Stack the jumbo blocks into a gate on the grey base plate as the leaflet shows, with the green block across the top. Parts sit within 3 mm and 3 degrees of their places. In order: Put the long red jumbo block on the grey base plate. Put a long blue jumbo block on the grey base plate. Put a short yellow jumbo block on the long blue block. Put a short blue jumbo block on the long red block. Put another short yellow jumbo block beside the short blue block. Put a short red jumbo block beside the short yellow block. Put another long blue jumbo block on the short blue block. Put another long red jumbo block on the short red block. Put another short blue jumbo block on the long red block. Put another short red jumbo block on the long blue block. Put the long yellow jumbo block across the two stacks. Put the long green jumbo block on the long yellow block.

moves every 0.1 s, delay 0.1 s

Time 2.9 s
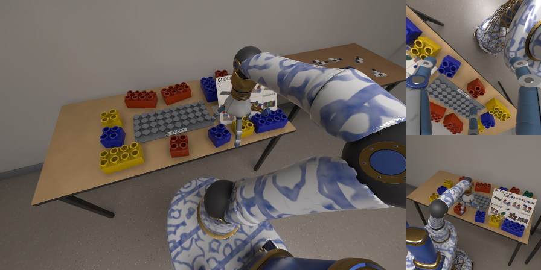C553 R528614345499600500417500444142t500418647i571541647m429541647e554539269 E466554

hold
R500497500
R500491500e500491500
R500482500e500482500
R500475500e500477500
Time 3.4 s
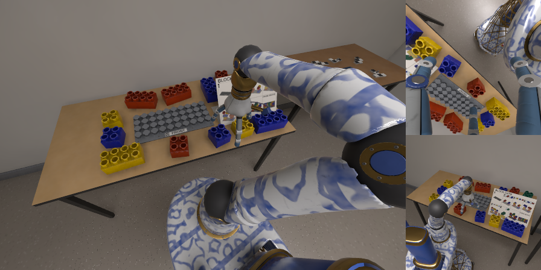C553 R528613345499600500417500444142t500418647i571541647m429541647e554540269 E466554

R500474500e500478499
R500476500e500479500
R500479500e500479500
R500481500e500479501
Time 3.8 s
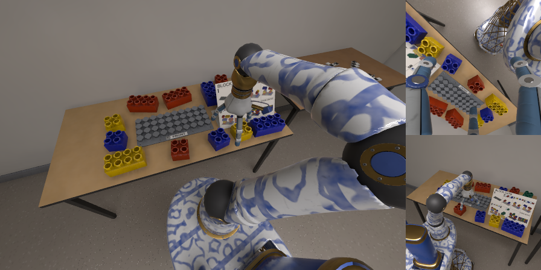C553 R528612345499600500417500444142t500418647i571541647m429541647e554540269 E466554

R500487500e500480501
hold
hold
hold
